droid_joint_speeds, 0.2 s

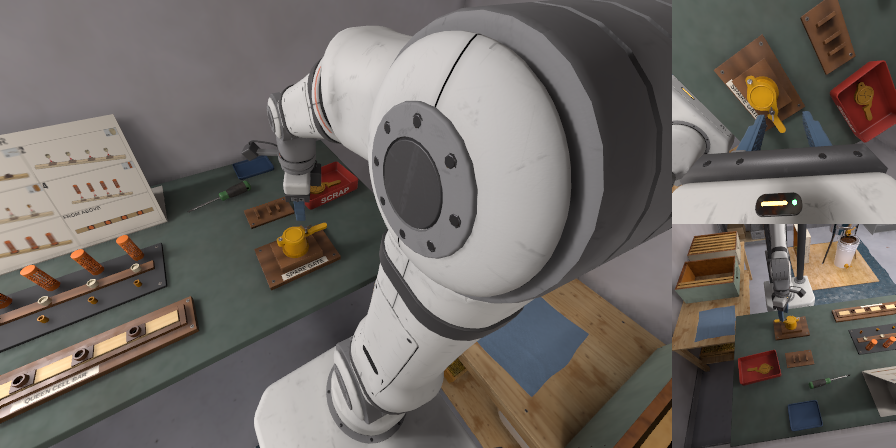R joints 6 -8 124 0 57 112, 414 -40 152, 12 -1 -99, 87 -47 11, 53. Torso joints 390. Camera -7 107 562, 59 -33 -73, -49 -87 0

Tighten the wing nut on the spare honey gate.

[-0.01, -0.24, 0.05, -0.02, -0.61, 0.02, 0.27, 0.000]
